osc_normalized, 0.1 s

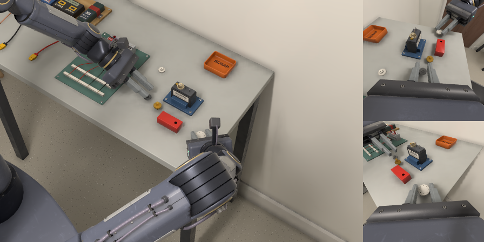R 597 -19 24, 38 74 -55, 89 -46 0, 30. L 570 192 38, 37 -73 -58, -89 -45 0, 20. Camera 24 -586 1174, 39 45 -80, 77 -63 3

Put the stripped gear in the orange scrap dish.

[0.000, 0.000, 0.000, 0.000, 0.000, 0.000, 0.99, 0.021, -0.018, 0.116, 0.000, 0.000, 0.000, 0.63]
